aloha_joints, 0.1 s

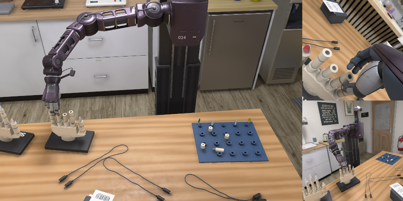R joints 54 87 -69 62 116 -39 -35, 432 -609 1049, 5 -4 -100, 100 -6 5, 25, tips 12 21 104, 20 58 105, 5 58 105, -9 36 47, -18 35 43. Torso joints 792. Base. Camera 1409 -302 1877, -77 7 -63, 9 100 0
[0.943, 1.521, -1.212, 1.088, 2.021, -0.683, -0.603, 0.31, 0.012, 0.021, 0.104, 0.020, 0.058, 0.105, 0.005, 0.058, 0.105, -0.009, 0.036, 0.047, -0.018, 0.035, 0.043, 0.792, 0.000, 0.000, 0.000]

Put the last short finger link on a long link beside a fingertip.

[0.965, 1.556, -1.197, 1.208, 1.900, -0.691, -0.454, 0.45, 0.012, 0.015, 0.104, 0.020, 0.064, 0.105, 0.005, 0.064, 0.104, -0.009, 0.034, 0.051, -0.018, 0.033, 0.047, 0.793, 0.000, 0.000, 0.000]
